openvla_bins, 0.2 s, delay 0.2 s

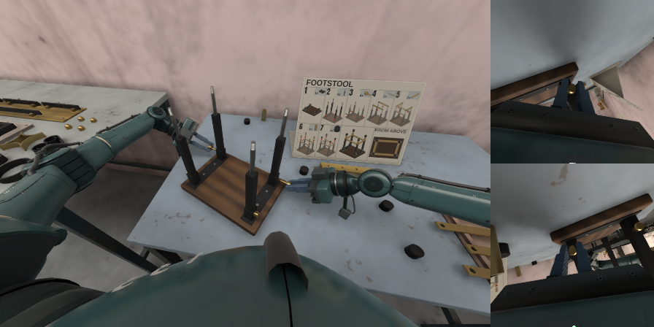R 147 70 523, -73 13 67, -55 48 -69, 16. L -144 -67 658, 81 44 38, 45 -89 7, 16. Base. Head 10 46. Camera 483, 0 -70 -72

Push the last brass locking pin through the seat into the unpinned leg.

127 128 128 129 128 128 0 129 128 128 128 128 128 0 128 128 128 128 128
